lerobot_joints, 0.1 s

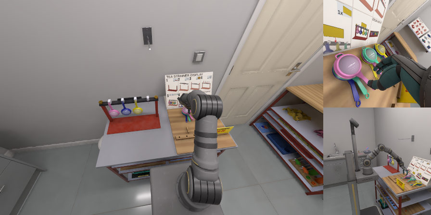R joints 13 41 5 93 123 -46 -72, 535 -167 901, 0 0 -100, 24 -97 0, 29, tips 13 19 105, 18 60 106, 4 60 105. Torso joints 582. Base. Head -8 47. Camera 19 148 1554, 67 -9 -73, -14 -99 0
{"j1.pos": 13.1, "j2.pos": 40.6, "j3.pos": 5.5, "j4.pos": 93.5, "j5.pos": 122.8, "j6.pos": -45.8, "j7.pos": -71.5, "grip.pos": 36, "thumb_x.pos": 12.7, "thumb_y.pos": 18.6, "thumb_z.pos": 104.6, "index_x.pos": 18.1, "index_y.pos": 59.7, "index_z.pos": 105.7, "middle_x.pos": 3.5, "middle_y.pos": 60.0, "middle_z.pos": 104.8, "t1.pos": 582.2, "forward.pos": 0.0, "left.pos": 0.0, "turn_left.pos": 0.0, "pan.pos": -8.0, "tilt.pos": 47.1}

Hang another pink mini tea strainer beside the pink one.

{"j1.pos": 12.1, "j2.pos": 43.8, "j3.pos": 4.5, "j4.pos": 93.1, "j5.pos": 120.9, "j6.pos": -44.0, "j7.pos": -68.4, "grip.pos": 27, "thumb_x.pos": 12.7, "thumb_y.pos": 21.6, "thumb_z.pos": 104.6, "index_x.pos": 18.1, "index_y.pos": 56.7, "index_z.pos": 105.7, "middle_x.pos": 3.6, "middle_y.pos": 59.0, "middle_z.pos": 104.9, "t1.pos": 582.1, "forward.pos": 0.0, "left.pos": -0.2, "turn_left.pos": 0.0, "pan.pos": -8.0, "tilt.pos": 47.1}
